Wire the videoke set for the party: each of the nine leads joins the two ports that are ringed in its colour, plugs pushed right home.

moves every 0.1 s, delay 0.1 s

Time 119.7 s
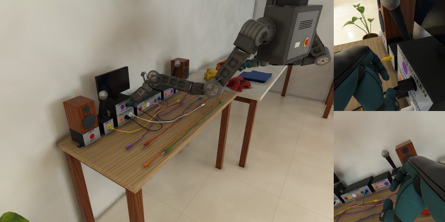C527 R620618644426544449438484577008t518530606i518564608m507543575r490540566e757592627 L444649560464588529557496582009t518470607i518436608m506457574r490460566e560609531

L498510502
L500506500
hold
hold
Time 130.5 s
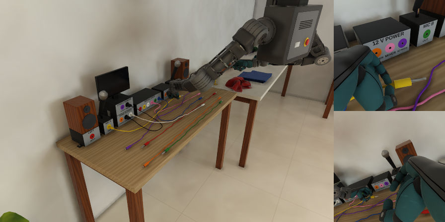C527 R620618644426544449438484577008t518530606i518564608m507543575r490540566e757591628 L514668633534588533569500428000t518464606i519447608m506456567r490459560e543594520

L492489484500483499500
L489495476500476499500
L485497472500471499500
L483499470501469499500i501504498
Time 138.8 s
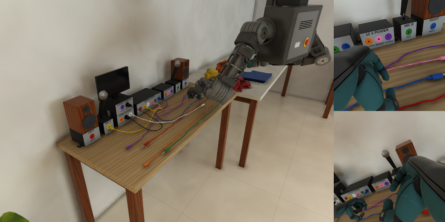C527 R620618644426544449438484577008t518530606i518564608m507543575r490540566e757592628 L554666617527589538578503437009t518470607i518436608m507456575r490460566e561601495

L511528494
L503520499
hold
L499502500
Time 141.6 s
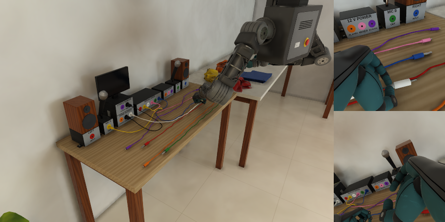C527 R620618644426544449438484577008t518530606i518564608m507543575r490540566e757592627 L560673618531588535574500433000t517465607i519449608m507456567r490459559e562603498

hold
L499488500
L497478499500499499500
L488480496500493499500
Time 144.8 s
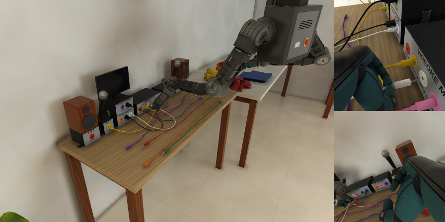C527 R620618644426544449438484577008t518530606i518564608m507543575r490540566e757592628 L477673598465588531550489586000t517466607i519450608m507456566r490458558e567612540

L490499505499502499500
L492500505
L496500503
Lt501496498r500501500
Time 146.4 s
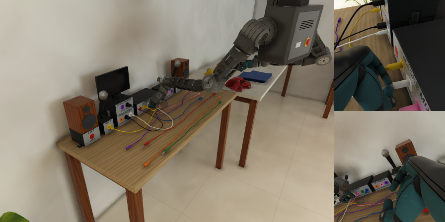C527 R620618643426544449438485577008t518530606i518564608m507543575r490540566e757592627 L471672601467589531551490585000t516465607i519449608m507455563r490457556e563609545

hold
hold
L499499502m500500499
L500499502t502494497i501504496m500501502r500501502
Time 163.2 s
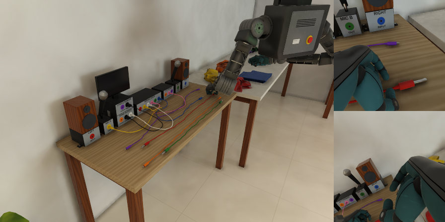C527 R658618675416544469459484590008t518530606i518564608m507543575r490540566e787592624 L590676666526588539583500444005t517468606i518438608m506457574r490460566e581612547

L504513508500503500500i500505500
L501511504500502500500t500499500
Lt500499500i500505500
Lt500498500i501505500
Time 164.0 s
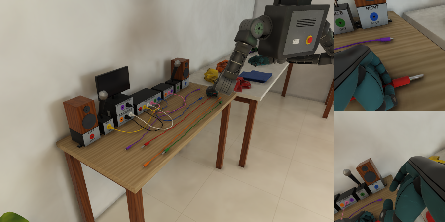C527 R658618675416544469459484590008t518530606i518564608m507543575r490540566e787592624 L591681669528588538581500441000t518464606i519446608m506457574r490460566e582613550

Lt500495498
Lm500500497r500500497
Lm500500497r500500497
L500497499m500500497
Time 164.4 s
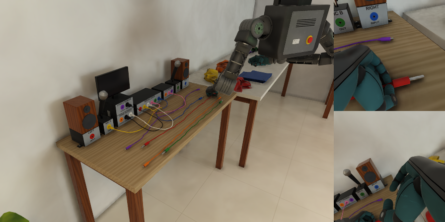C527 R658618675416544469459484590008t518530606i518564608m507543575r490540566e787592624 L591681669528588538581500441000t518463606i520447607m506457571r490460562e582613550

L500493499m500500497r500500497
L500487500i500504498m500500497r500499497
L500484501t500498499i500502499m500500497e491495499
L500484500m500499499r500499499e490495499
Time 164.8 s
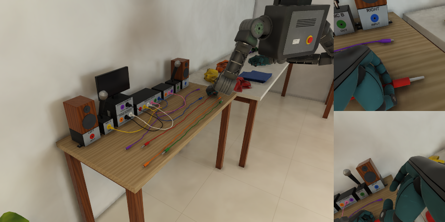C527 R658618675416544469459484590008t518530606i518564608m507543575r490540566e787592624 L591678669528588538581500441000t518464606i519447608m507457567r490459559e580612549

L500485500500501500500m500499501r500499501e493496499
L500491500
hold
hold
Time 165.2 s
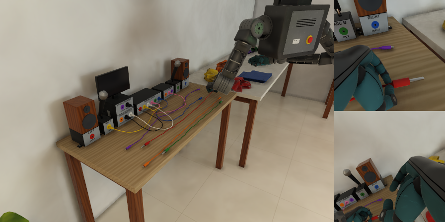C527 R658618675416544469459484590008t518530606i518564608m507543575r490540566e787592624 L591673669528588538580500440000t518464606i519446608m507456567r490458559e578611548

hold
L500488499
L497477497500499500500
L488480491500495499500
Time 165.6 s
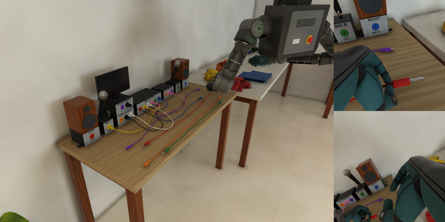C527 R658618675416544469459484590008t518530606i518564608m507543575r490540566e787592624 L591668668528588538581500441000t518464606i519446608m507456567r490458559e577610547

L478489482500491499500
L468496472500486498500e497489474
L459499465501482498500e498486470
L453499461501480498500e500485468
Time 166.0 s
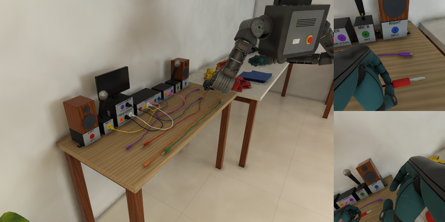C527 R658618675416544469459484590008t518530606i518564608m507543575r490540566e787592624 L578665658522587543590498457000t518464606i519446608m507456567r490458559e576605537

L452499459501479497500e501484468
L451499459501479497500t500496499i500504498e503484471
L451499459501479498500t500496498m500500499r500500499e504485474
L451499460500479498500t501495498i501505498m500500498r500500498e505487478
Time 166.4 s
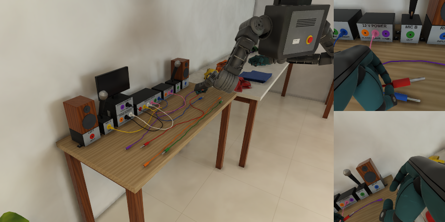C527 R658618675416544469459484590008t518530606i518564608m507543575r490540566e787592624 L557664640512586550599494487000t518464606i519447608m507456567r490458559e577598524

L452499460500479497500t501494497i501505497m500500497e505488481
L452499460501479497500i501506497r500499498e505489483
L451499459501479498500i501505497m500499498e506490486
L451499459500479498500t500496498i501503498e505492489
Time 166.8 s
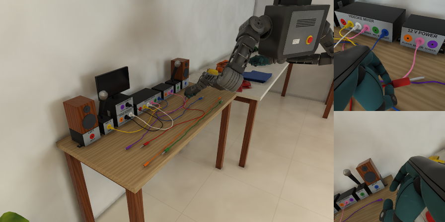C527 R658618675416544469459484590008t518530606i518564608m507543575r490540566e787592624 L536664622499585553598490518000t518463606i519447608m507456564r490457557e579593516

L452499460500479497500t500497499m500500501r500500501e504495492
L452499461500478497500t500496498r500501501e503497495
L452499461501478498500t500497499i500503499m500501502e501498498
L452499460501479498500r500501501e499499500
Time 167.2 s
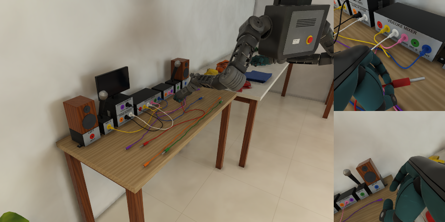C527 R658618675416544469459484590008t518530606i518564608m507543575r490540566e787592624 L515663605487585551587485547000t518464606i519447608m507456565r490458558e580591514

L451499460500479498500m500500501e497501502
L451498461500479497500m500500501r500500501e494502505
L452498462501479497500r500500501e492502508
L454498463501480498500t501496498i501504498e490502509
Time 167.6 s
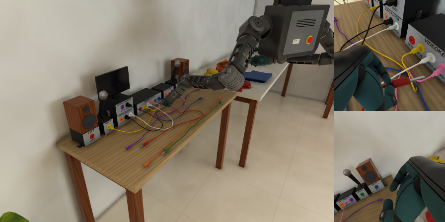C527 R658618675416544469459484590008t518530606i518564608m507543575r490540566e787592624 L494663587475585547568481571000t517464606i519447608m507456566r490458559e578591515

L457499466500482498500e488502512
L463503476500485498500e486504515
L469508486500488499500t501495498i501505497m500500499r500500499e485505518
L474515497m500499498r500499498
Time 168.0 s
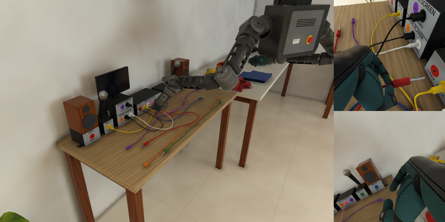C527 R658618675416544469459484590008t518530606i518564608m507543575r490540566e787592624 L477664576468585541549479584000t518464606i519447608m507456566r490458559e572592521

L478519505499498500500t500496498i500503498
L483519509m499500500
L487516510i500504498m500500501r500500501
L493510505t500495498r500501500
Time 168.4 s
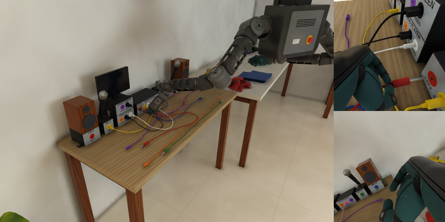C527 R658618675416544469459484590008t518530606i518564608m507543575r490540566e787592624 L469672579467586539548479585000t518463606i519447608m506455565r490457557e567596531

L498503502t500497498
Li501503498r500500501
Lm500501501r500500501
Lr500500502
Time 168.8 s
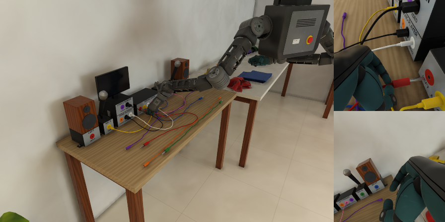C527 R658618675416544469459484590008t518530606i518564608m507543575r490540566e787592624 L469673579467586539548479585000t517464606i519447608m507455565r490458558e566596532

hold
L496501501500501499500
L492501504
L491500505
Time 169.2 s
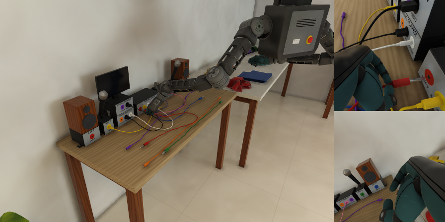C527 R658618675416544469459484590008t518530606i518564608m507543575r490540566e787592624 L467673580468586540548479585000t517464606i519447608m507456566r490458559e565596534

L493499505
L494500504
L494500504
hold
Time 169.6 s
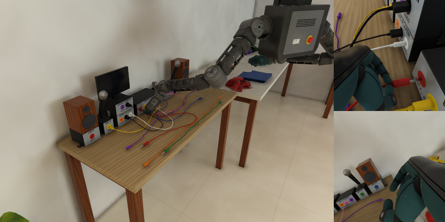C527 R658618675416544469459484590008t518530606i518564608m507543575r490540566e787592624 L464673582468586540548479585000t517464606i519447608m507456566r490458559e563596537

L499499501
hold
hold
hold
hold
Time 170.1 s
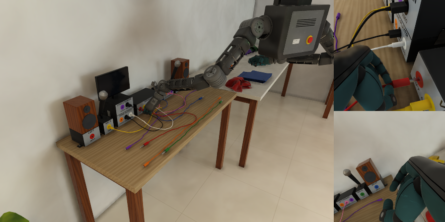C527 R658618675416544469459484590008t518530606i518564608m507543575r490540566e787592624 L464673582468586540548479585000t517464606i519447608m507456566r490458559e563596537

L495500504i500504498
L489498508t500496499r500500499
L483494513
L480491516500500500500t501495498i501505498m500499499r500500498
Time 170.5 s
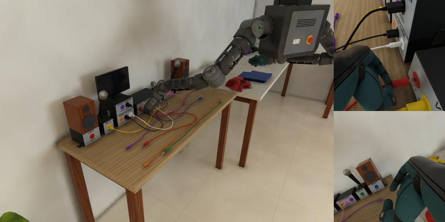C527 R658618674416544469459485590008t518530606i518564608m507543575r490540566e787592624 L462673583469587539548479585000t516463606i519447608m507456566r490458559e561596540

L480488518t502494497i501506497m500499498r500499498
L477485520t502493497i501507497
L483488514m500500498r500499499
L484489512t502492496i502509496r500500499
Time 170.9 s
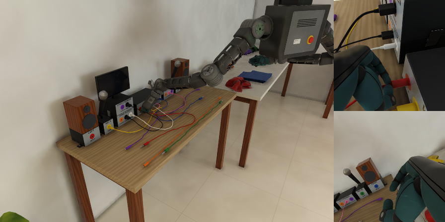C527 R659619674416545469459485590008t518530606i518564608m507543575r490540566e787592624 L460673585469587538547479586000t516463606i519446608m507455564r490457557e559596544

L491495507
L497501502e502499494
L498502501
L498501502500501500500
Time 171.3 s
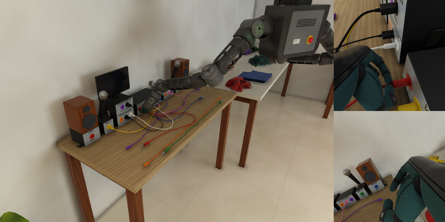C527 R658618674416544469459485590008t518530606i518564608m507543575r490540566e787592624 L460673584468586539548479585000t518464606i521446608m507455563r490457556e560596542

hold
hold
Lt500492496i499507496
L499501502t500498498i499502498m500501504r500501504
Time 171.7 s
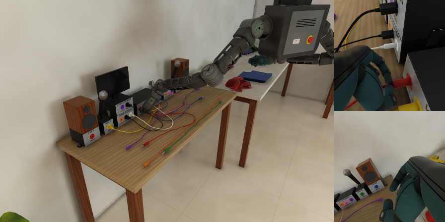C527 R658618674416544469459484590008t518530606i518564608m507543575r490540566e787592624 L460673584468586539548479585000t517464606i520446608m507455563r490457556e560596542

L500501501t500504500i498494500m500502508r500501505
L502499500t501506501i499490500m500500507r500503507
L505489497t501507502i498489501m500500506r500502507
L509477493t500504501i498494501m499499504r500501505
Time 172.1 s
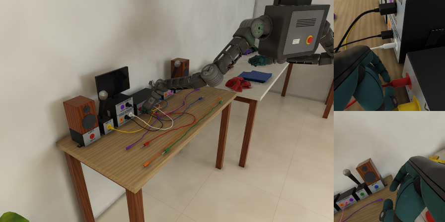C527 R658618675416544469459484590008t518530606i518564608m507543575r490540566e787592624 L461671584468586539549479585006t518469607i518438608m507456571r490460563e560595540

L516464488i499498500
L522458486500501500500
L527467493500505498500i500501500m500500501e512486465
L530482506501509496500i500501500e510489475
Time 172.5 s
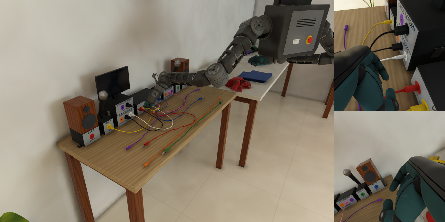C527 R658618675416544469459484590008t518530606i518564608m507543575r490540566e787592624 L470656580470587540551479584009t517470607i518436608m506456574r490460566e565590525

L535496521502515494500e508493484
L540505532502521492500e505495490
L545509537502524490500e502495492
L547508538502525490500e500494494
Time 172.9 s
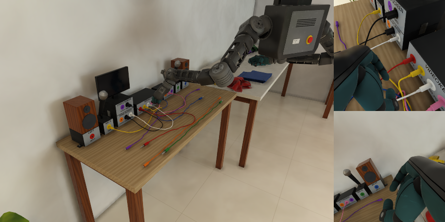C527 R658618675416544469459484590008t518530606i518564608m507543575r490540566e787592624 L487657593492588548569470566009t517470607i518436608m506457574r490460566e568588520

L549507537504525492500e501494494
L551506536505525493500e502495494
L552505534505525494500e501496495
L552502533506525494500e499495496
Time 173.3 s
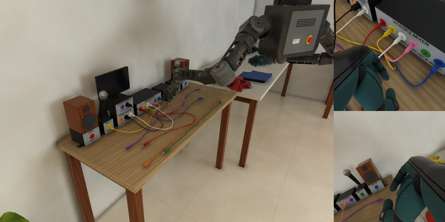C527 R658618675416544469459484590008t518530606i518564608m507543575r490540566e787592624 L509659608519584551584460536009t517470607i518436608m506457574r490460566e568586518

L553499532507524495500e499495497
L554497531508523496500e499496497
L555495530509523496500e498496498
L555493529510523497500e497496499
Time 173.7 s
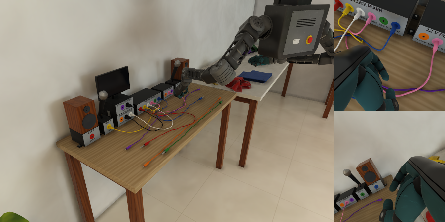C527 R658618675416544469459484590008t518530606i518564608m507543575r490540566e787592624 L533658622542577549588452500009t517470607i518436608m506457574r490460566e568584517

L554489528511523498500
L555487526512522498500
L555485525513521499500
L556482524515521500500e495497502
